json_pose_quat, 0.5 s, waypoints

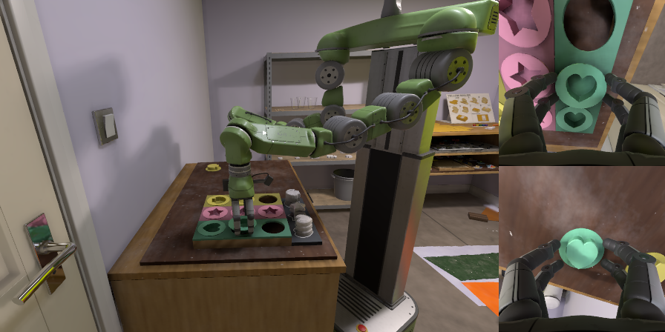R 338 -553 37, -1 0 -100, 100 -8 -1, 62, tips 19 -39 146, 18 39 146, -18 39 146, -18 -39 146. L 650 3 67, 0 1 -100, 43 90 1, 69, tips 19 41 147, 18 -44 147, -18 -45 147, -18 42 147. Base. Camera 965 554 456, -50 -80 -33, -84 54 -3
{"right": {"position": [0.338, -0.553, 0.037], "rotation": [0.002, -0.736, -0.677, 0.003], "gripper": 0.062, "thumb": [0.019, -0.039, 0.146], "index": [0.018, 0.039, 0.146], "middle": [-0.018, 0.039, 0.146], "ring": [-0.018, -0.039, 0.146]}, "left": {"position": [0.650, 0.003, 0.067], "rotation": [0.003, -0.223, -0.975, -0.003], "gripper": 0.069, "thumb": [0.019, 0.041, 0.147], "index": [0.018, -0.044, 0.147], "middle": [-0.018, -0.045, 0.147], "ring": [-0.018, 0.042, 0.147]}, "base": [0.000, 0.000, 0.000]}

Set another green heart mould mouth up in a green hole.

{"right": {"position": [0.337, -0.553, 0.031], "rotation": [0.001, -0.736, -0.677, 0.002], "gripper": 0.060, "thumb": [0.019, -0.037, 0.146], "index": [0.018, 0.036, 0.146], "middle": [-0.018, 0.036, 0.146], "ring": [-0.018, -0.036, 0.146]}, "left": {"position": [0.649, 0.003, 0.064], "rotation": [0.002, -0.223, -0.975, -0.003], "gripper": 0.055, "thumb": [0.018, 0.039, 0.147], "index": [0.018, -0.041, 0.146], "middle": [-0.018, -0.042, 0.147], "ring": [-0.018, 0.040, 0.147]}}
